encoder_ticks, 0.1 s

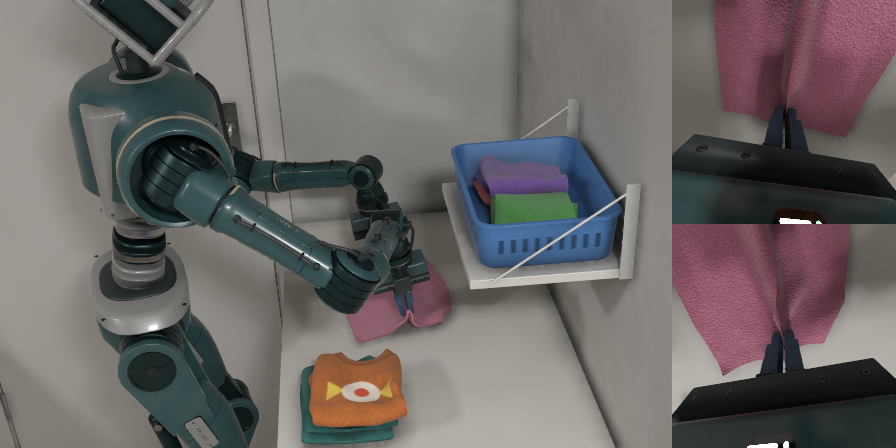R joints 52 28 -82 90 51 -70 -20, 457 -87 799, 16 10 -98, 98 -12 15, 5. L joints 28 15 -39 84 31 -88 -62, 479 103 799, 12 -13 -98, -98 13 -13, 5. Torso joints 465. Base. Camera -25 -1564 1845, 20 85 -48, 96 -27 -8
2638,2372,1116,3074,2625,1246,1826,5,2366,2218,1606,3007,2397,1046,1342,5,465,0,0,2048

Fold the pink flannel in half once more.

2648,2408,1116,3165,2537,1228,1903,5,2354,2239,1606,3093,2368,1068,1358,0,465,0,0,2048
